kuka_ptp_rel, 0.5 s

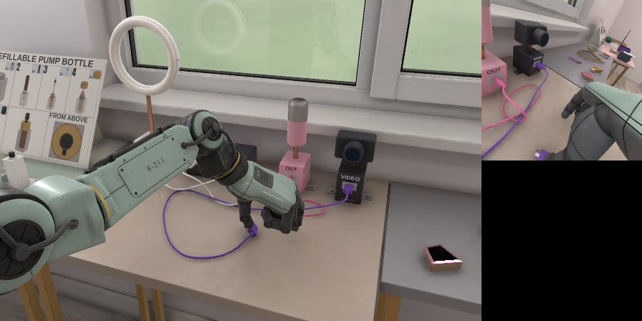R joints -48 5 88 -30 -67 77, 500 344 35, 8 25 -96, 95 -31 0, 47, tips 20 11 148, 20 102 150, 8 52 90, -13 49 80. Torso joints 738. Base. Camera 313 -322 514, 17 88 -44, 98 -19 -1

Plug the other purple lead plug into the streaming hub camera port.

PTP_REL {A1 0.29, A2 -0.03, A3 1.67, A4 0.46, A5 -1.25, A6 -1.16}
GRIP(46.9)
SET_thumb({thumb_x -0.4, thumb_y -1.5, thumb_z -0.1})
